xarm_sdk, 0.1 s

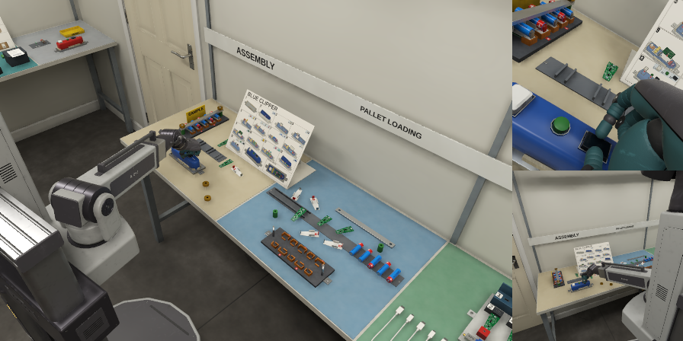R 665 186 874, 4 22 -97, 98 -18 1, 0, tips 18 35 105, 20 60 104, 7 33 70, -8 29 65, -17 31 57. Base. Camera -368 -969 2065, 61 46 -65, 59 -80 -1
arm.set_servo_cartesian([664.8, 185.5, 873.7, 179.7, -12.9, 80.0])
arm.set_gripper_position(0)
arm.move_thumb(18.3, 34.5, 104.8)
arm.move_index(19.8, 60.3, 104.2)
arm.move_middle(6.7, 32.7, 70.2)
arm.move_ring(-7.7, 28.5, 64.6)
arm.move_little(-17.3, 31.0, 57.1)
base.move(0.0, 0.0, 0.0)

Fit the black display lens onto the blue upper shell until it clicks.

arm.set_servo_cartesian([664.9, 186.0, 873.2, 179.6, -12.8, 79.9])
arm.move_thumb(17.9, 32.2, 104.7)
arm.move_index(19.6, 61.2, 104.2)
arm.move_middle(6.7, 32.7, 70.7)
arm.move_ring(-7.0, 28.5, 64.7)
arm.move_little(-16.2, 31.1, 57.9)
base.move(-0.1, -0.1, 0.0)
